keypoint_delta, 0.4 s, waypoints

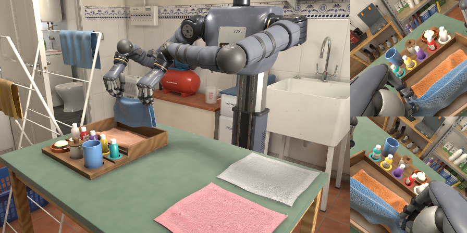R -249 322 1273, 12 99 -2, -55 5 -83, 0, tips 16 34 123, 21 47 125, 4 49 123, -12 47 121, -28 49 109. L -118 322 1161, -4 99 11, 74 -5 67, 3, tips 17 -33 124, 21 -50 126, 8 -52 126, -13 -47 122, -28 -49 110. Base. Camera 507, 0 32 95, 100 1 0

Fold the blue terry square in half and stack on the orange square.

R500503500t504532484i497480489m501495498r500500500l500500500 L501504500497499497503499503t504461481i497524488m496513493r500499500l500500500 B500500500
